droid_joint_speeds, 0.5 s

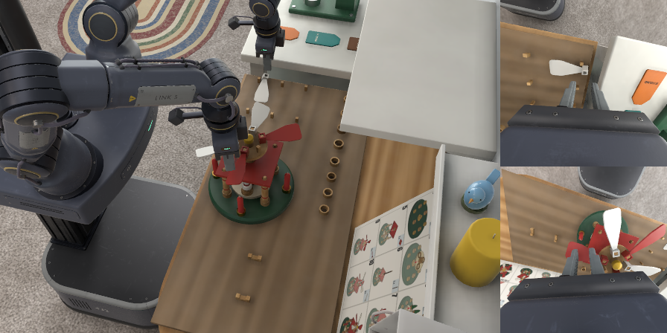R joints -6 29 22 101 -34 63 24, 441 -91 228, 5 0 -100, -36 93 -2, 20. L joints 8 30 -14 109 -31 36 9, 419 361 96, 1 11 -99, -8 99 11, 29. Torso joints 451. Base. Camera 672 -711 1106, -17 56 -81, 97 25 -3

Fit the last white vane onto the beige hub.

[0.51, -0.23, -0.25, 0.14, 0.03, -0.34, -0.26, 0.81, 0.03, 0.12, -0.02, -0.04, -0.02, -0.07, 0.02, 0.73, 0.000, 0.000, 0.000, 0.000]
